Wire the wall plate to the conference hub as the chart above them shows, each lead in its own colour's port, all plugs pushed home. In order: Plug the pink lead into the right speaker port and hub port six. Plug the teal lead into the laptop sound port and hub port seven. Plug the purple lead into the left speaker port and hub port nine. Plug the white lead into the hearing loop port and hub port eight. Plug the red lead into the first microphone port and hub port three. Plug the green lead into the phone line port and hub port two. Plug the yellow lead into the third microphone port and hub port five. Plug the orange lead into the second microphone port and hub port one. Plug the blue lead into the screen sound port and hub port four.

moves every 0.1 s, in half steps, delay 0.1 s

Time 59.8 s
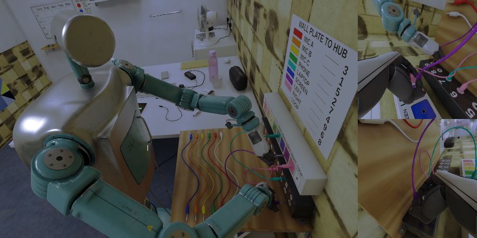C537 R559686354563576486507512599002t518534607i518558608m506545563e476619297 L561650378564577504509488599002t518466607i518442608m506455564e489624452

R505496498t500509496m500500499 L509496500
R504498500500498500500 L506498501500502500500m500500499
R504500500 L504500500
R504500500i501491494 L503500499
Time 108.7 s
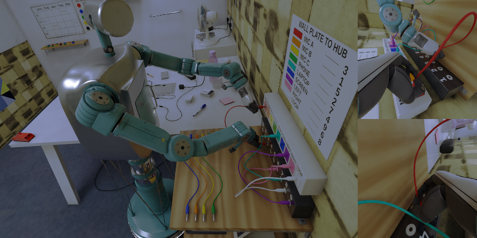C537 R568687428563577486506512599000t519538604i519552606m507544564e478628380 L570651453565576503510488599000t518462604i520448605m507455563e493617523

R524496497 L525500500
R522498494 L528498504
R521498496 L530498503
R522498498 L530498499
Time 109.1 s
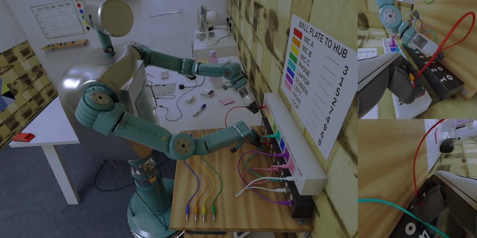C537 R569687428563577486506512599000t519538604i519552606m507545563e479627381 L570651452564576503510488599000t519462603i520448605m507455563e493617522

R519498499 L523498499
R520496497 L518498501
L521498500
L518498501
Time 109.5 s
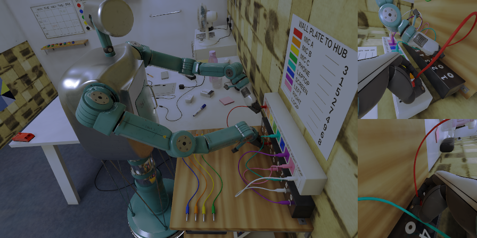C537 R571687428563577486506513599000t519538604i519552606m507545563e480626383 L572651452565576503510488599000t518462604i520448605m507455563e494616521

R511494497 L511496501
R504494497 L504496500
R503494499 L503496502
hold
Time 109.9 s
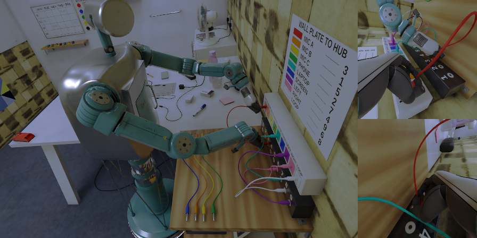C537 R570687428563577486506512599000t519538604i519552606m507545563e479627381 L572651452565576503509488599000t518462604i520448606m507455563e494616522

hold
R503496499 L503496502
R500496500t501510495i502491494m500500502 L502496501t501490495i502509495m500500502
Rt500501500i500502499m500499505 Lt500499499i500498499m500501507
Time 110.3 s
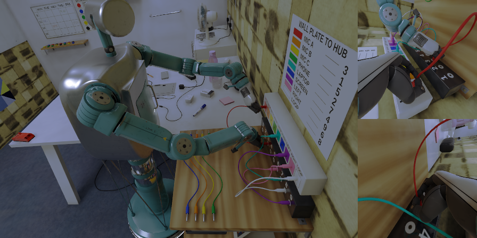C537 R570687428563577486507512599000t518538605i519552607m507545563e479627381 L572651453565576503509488599000t518462604i519448606m507455563e494616522

R500494500t499494503i498510501m500497508 L502496501t500506502i499490501
R490484501t499493502i498511501m500499509 L497490501t500507503i499489502
R477472503t499492502i499510501 L488484500t499507503i498490502m499500502
R460456503t499496500i499504500 L476480503t499503501i499496501m499500505
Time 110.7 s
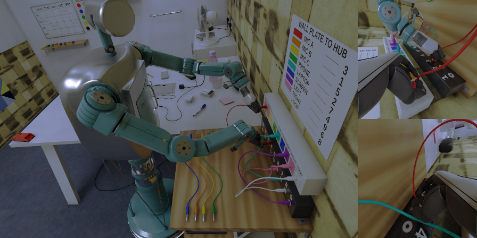C537 R569684428563576486507512599005t518533607i518562608m507543572e478628379 L572650453565576503509488599005t518468607i518438608m507456570e494616522

R445440504t500499500i500500499m500500502 L466476504i499500500
R435426503i500498500 L455472507i500501500m500500502
R427418500 L448472512m500500501
R423414498500502500500 L443474516
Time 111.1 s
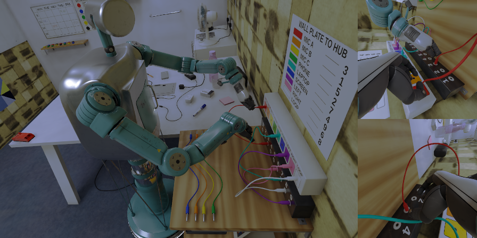C537 R557671429563576486507512599008t518530607i518563608m507543574e473631368 L563644454565576503509488599008t517469607i518436608m506457573e492616527

R423414498t500501499 L442478518
R430424498 L450484516499500502500
R442434497 L461488513
R457452499 L472492510
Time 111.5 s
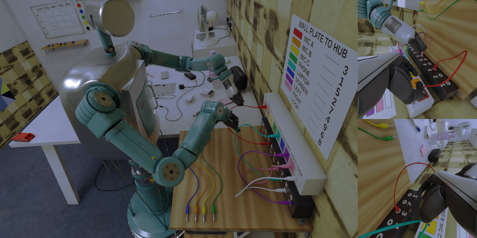C537 R541653429563576486508512599006t518531606i518563608m507543574e468631359 L552640457565576503509488599008t517470607i518436608m506457574e488617536

R472466501 L480494507
R487482499 L491496504
hold
L500500500
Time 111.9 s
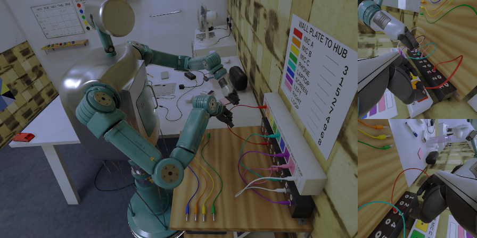C537 R536647428563576486508512599006t518532606i518563608m507543574e468630356 L548639459565576503509488599008t517470607i518436608m506457574e486617539

hold
hold
B500492500
B499477499
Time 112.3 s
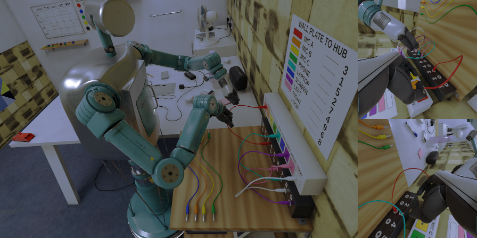C537 R536647428563576486508512599006t518532606i518563608m507543574e468630356 L548639459564576503509488599008t517470607i518436608m506457574e486617539

B498462498
B497453497
B497450497
B497455498
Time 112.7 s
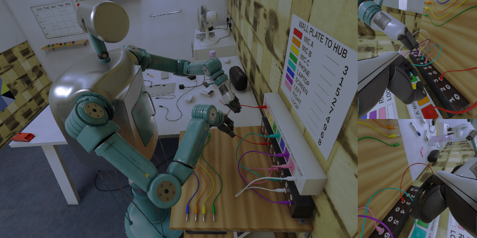C537 R533647410563576485508512599006t518532606i518563608m507543574e466630342 L546639440564576503510488599008t517470607i518436608m506457574e485617524

B498468498
B499484499
hold
R501500507
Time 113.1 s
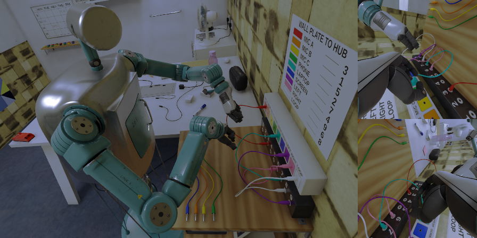C537 R531647397563576485509512599006t518532606i518563608m507543574e463630326 L544639427565576503510488599008t517469607i518436608m506457574e483617509

hold
hold
hold
hold
